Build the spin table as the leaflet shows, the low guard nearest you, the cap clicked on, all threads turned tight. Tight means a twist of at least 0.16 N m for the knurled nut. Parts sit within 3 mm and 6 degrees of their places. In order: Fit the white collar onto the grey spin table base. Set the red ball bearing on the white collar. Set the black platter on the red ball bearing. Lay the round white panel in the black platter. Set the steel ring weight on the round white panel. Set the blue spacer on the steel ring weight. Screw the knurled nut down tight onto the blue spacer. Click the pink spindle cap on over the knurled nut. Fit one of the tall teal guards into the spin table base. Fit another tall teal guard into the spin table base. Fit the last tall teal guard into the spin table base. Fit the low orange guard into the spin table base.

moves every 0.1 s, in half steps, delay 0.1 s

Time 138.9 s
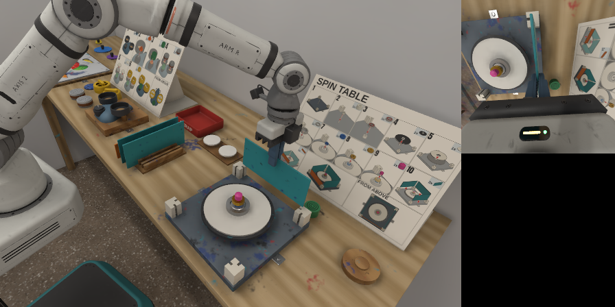C537 R532613391500600500575500566003e444526386

hold
hold
R500498500
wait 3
R497506499
R497512499
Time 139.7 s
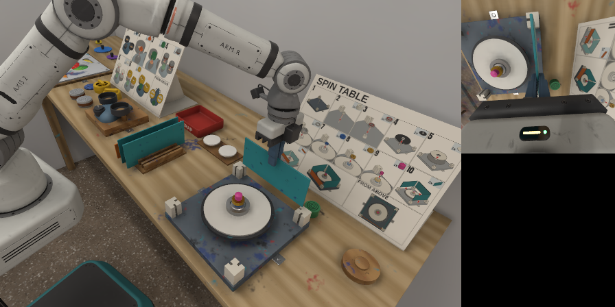C537 R532613391499600500575501566003e444526386

R497516499
R500518500
R498528501
R498538501
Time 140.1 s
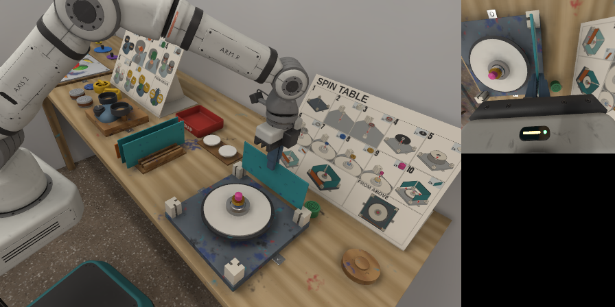C537 R532617391500600500575500566003e445527386

R498540501
R500532500
R500518500
hold
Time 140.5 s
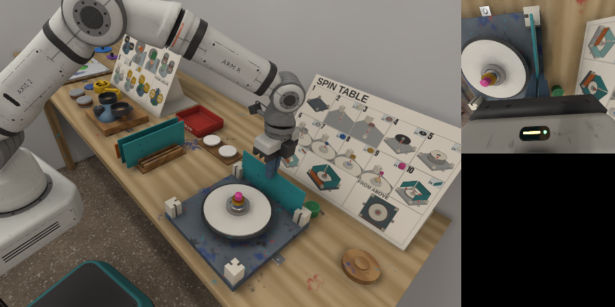C537 R532624391500600499575500566003e447529386

hold
hold
R500502500501500502517
hold
R500500500
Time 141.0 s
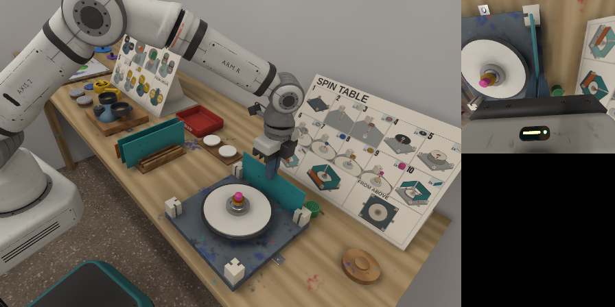C537 R531624391500600499575501566003e447529386

hold
R499498498502500499500
hold
hold
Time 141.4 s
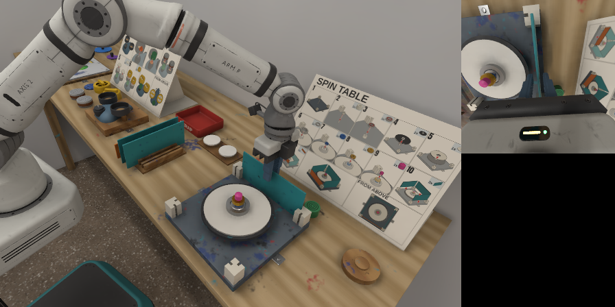C537 R531624391500600500575500566020e447529386

hold
R501474502
R497444503500502500524
R486414508500506500500
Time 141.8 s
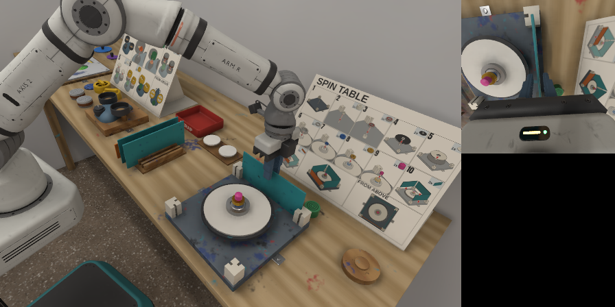C537 R532621391500600500575500566020e446528386

R474406515500514500500
R458418524500526500500
R446440532500534500500
R437462535498538501500
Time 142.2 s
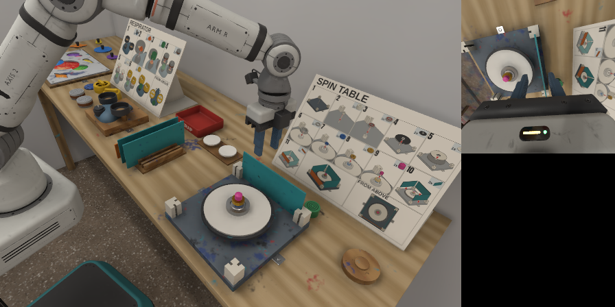C537 R523603396500600500585500552044e435518388

R436476538498538501500
R433490537501538502500
R433500537501538502500
R432510535500538500500
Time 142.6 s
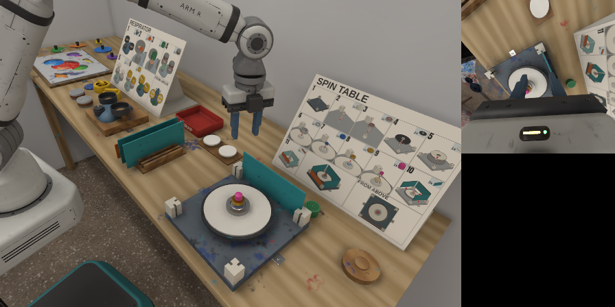C537 R512600403500600500595500531044e427511390

R433516537500538500500
R432518535500538500500
R434516534501538502500
R432514535501540502500
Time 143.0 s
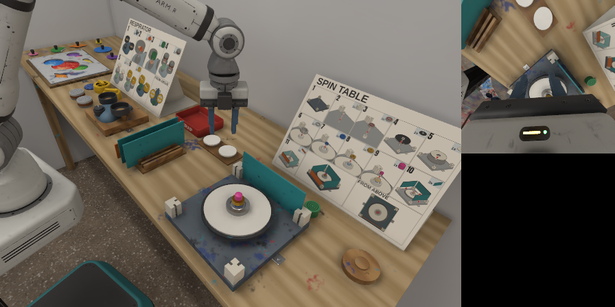C537 R496604411500600500600500500044e415505392

R433510537500540500500
R431506538500538500500
R433504537500538500500
R432502535501538502500
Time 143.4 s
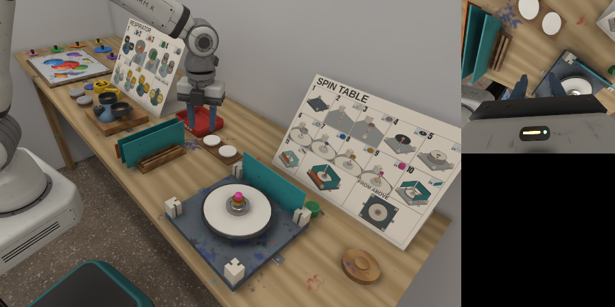C537 R484605418500600500597500476044e408502393

R433502537500538500500
R431500538500538500500
R431500538500538500500
R431500538501538502500
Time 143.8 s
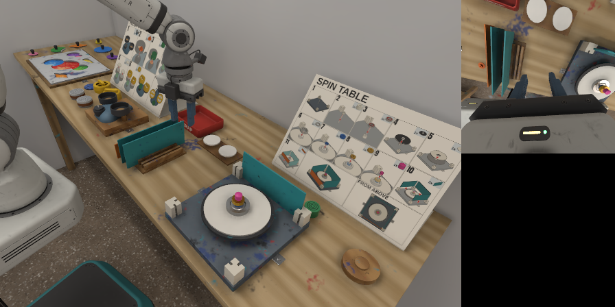C537 R469606427501600500585499447044e397498394

R429502539501538502500
R425502543500534500500
R420502542500528500500
R434504534501516502500
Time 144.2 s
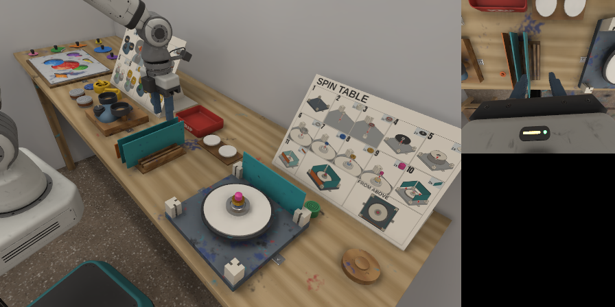C537 R453606436501600499570499429044e389496393

R456506523501508502500
R479506513
hold
hold
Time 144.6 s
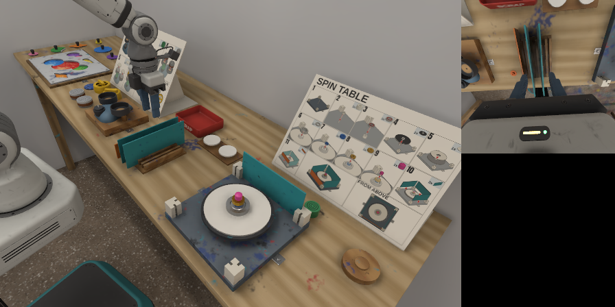C537 R447607439500600500567500426044e386496393

hold
hold
hold
R503516497500500500478
R504536494
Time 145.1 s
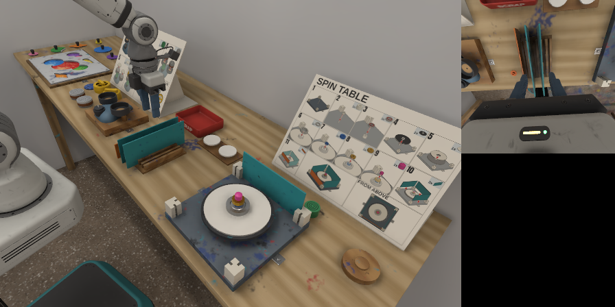C537 R447607439500600500567500426044e386496393

R505558491
R505566491
R502562495
R501552497
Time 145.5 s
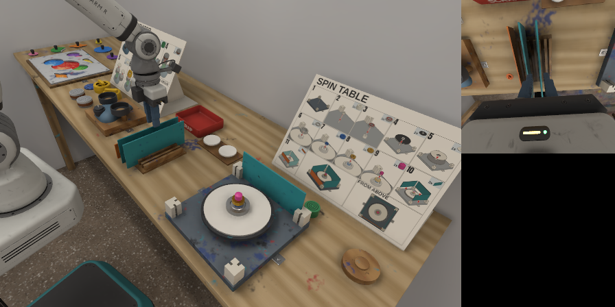C537 R448619437500600500567500426022e394498398

R500540500
R500530500
R498516501
hold
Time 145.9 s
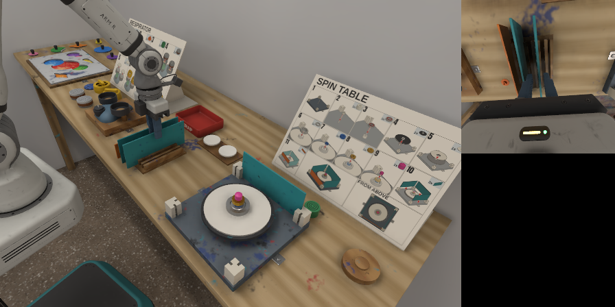C537 R449627437500600500567500426022e398500401

hold
R500500500500498500478
hold
R502500499500500500500
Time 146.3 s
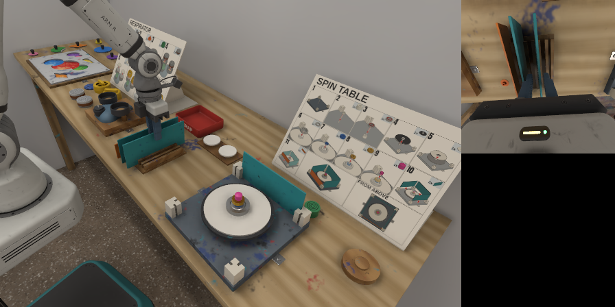C537 R448628437500600500568500427022e398500401

hold
hold
hold
hold
